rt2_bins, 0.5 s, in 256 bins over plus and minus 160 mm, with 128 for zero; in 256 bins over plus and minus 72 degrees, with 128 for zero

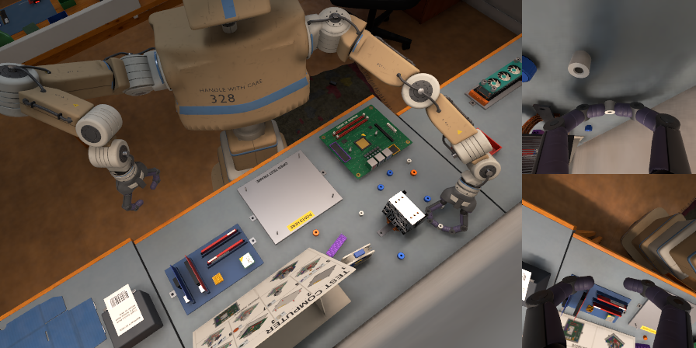R 304 -335 995, 0 0 -100, -71 71 0, 38, tips 0 -28 130, 0 27 130. L 550 485 806, 39 -42 -82, 73 69 0, 8, tips 0 14 129, 0 -11 130. Base. Camera 788 -38 1866, -47 3 -88, 22 97 -8

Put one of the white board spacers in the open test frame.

0 128 128 128 128 128 128 176 128 128 128 128 128 128 97 117 152 128 128 128 255 128 128 128 128 128 128 128 128 128
